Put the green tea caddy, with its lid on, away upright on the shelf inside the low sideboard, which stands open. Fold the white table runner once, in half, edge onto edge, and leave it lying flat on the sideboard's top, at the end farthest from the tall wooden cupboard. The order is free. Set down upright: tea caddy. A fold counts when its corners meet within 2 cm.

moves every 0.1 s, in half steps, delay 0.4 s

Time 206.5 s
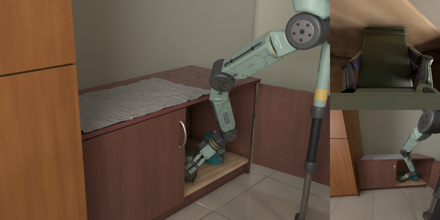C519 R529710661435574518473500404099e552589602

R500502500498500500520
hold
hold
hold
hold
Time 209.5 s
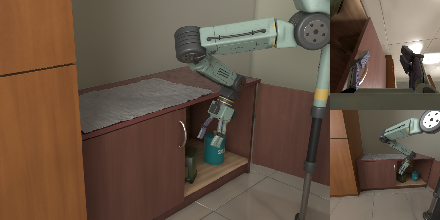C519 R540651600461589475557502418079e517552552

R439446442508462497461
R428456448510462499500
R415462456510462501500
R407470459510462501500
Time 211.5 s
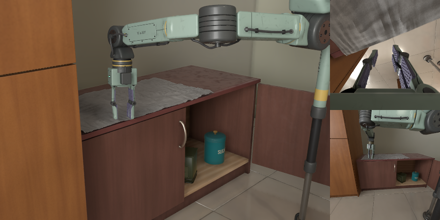C519 R461608551500599488592505540037e530532501

R443486480507480503500
R473492492503490504500
R492498497
hold
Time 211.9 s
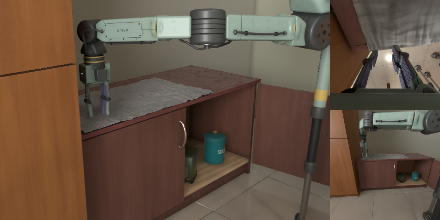C519 R442602543501600497578501562037e525535511

hold
hold
R499530494500500500500
R498560488502500498500
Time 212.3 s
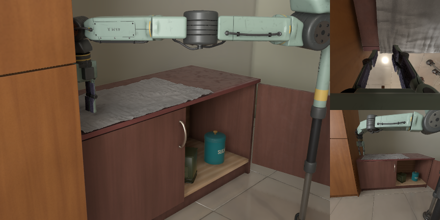C519 R434600540500600500572500570037e522536518

R499566490
R499548494
R500534498
R500530498
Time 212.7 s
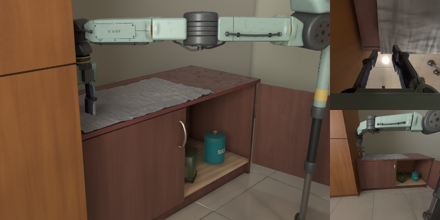C519 R434604540500600500572500570037e522537518

R500518500
hold
hold
R500504500500500500462
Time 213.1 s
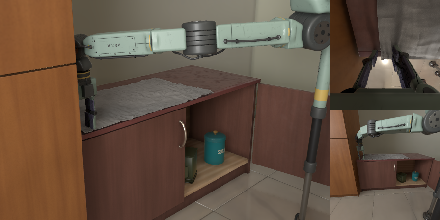C519 R434614538501600501572499570037e521543519

hold
hold
hold
hold
hold
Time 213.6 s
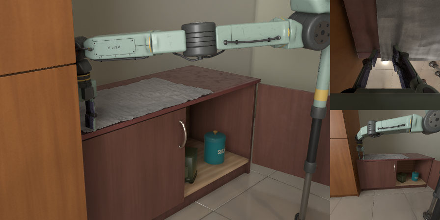C519 R434615538501600501572498570036e521544520

hold
hold
hold
hold
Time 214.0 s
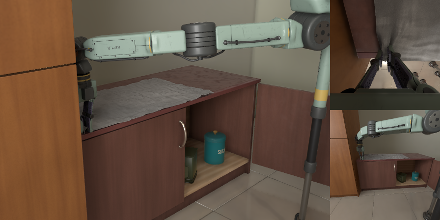C519 R434615539501600501572498570005e521544520

hold
hold
hold
hold
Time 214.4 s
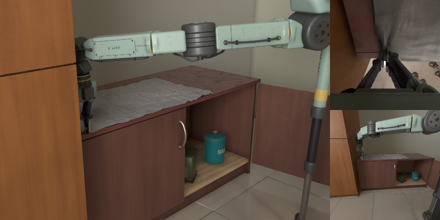C519 R434615538501600501572498570002e521544520

R500502500
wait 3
R512472512
R526440525498502502500
R533420532
R535424531500502500500
R538424537
R542424540498500500500
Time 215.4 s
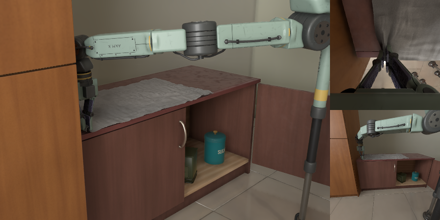C519 R435612540501600501572499570002e522543518

R549426547496500503500
R557424554496502503500
R558424554496500503500
R561424558496500503500e515454492
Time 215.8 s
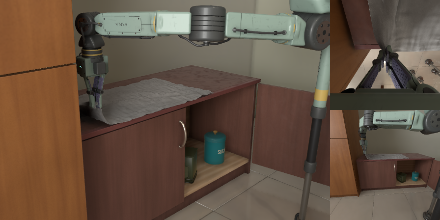C519 R443595547499600500573501569002e525532510

R563426559495500505500e512456498
R564430561495500505500
R566436565493500507500
R568442565489500508500
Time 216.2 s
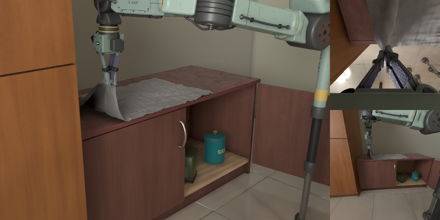C519 R454580558496600496573505569002e529522507

R570448566487500510500
R573452570486500512500e496474531
R573458568486500514500e491482536
R573464572486500514500
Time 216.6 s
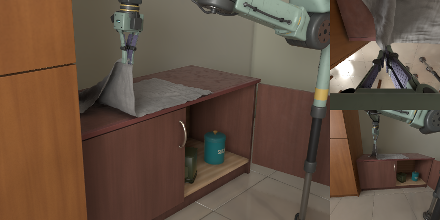C519 R468566571491599492572513568002e532512507

R576472574484500516500
R580484575482500517500e486476571
R580500575482500517500e477496580
R578510575484500516500e481496590
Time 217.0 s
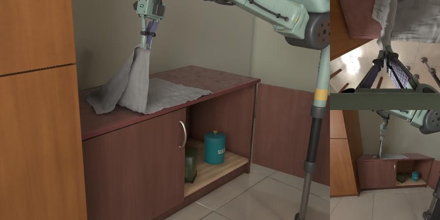C519 R483556585481596482570526566002e532505513

R576520574482500517500e489488601
R576528574482500517500
R573542570484500516500
R570552564484500516500
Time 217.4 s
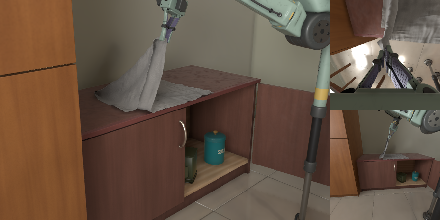C519 R500554601469590470566543562002e529499527

R566560561484500516500
R564564561484500516500e514520623
R561572558484500516500e520530622
R557576554486500516500
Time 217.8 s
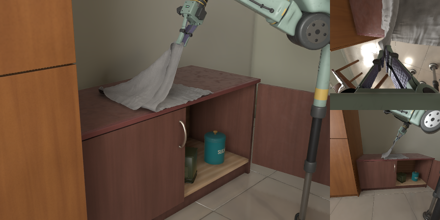C519 R515561616458581459559558556002e527498550

R551578547486500514500e530542609
R547572542488502512500e541528601
R530548528493502509500
R514524514497500505500
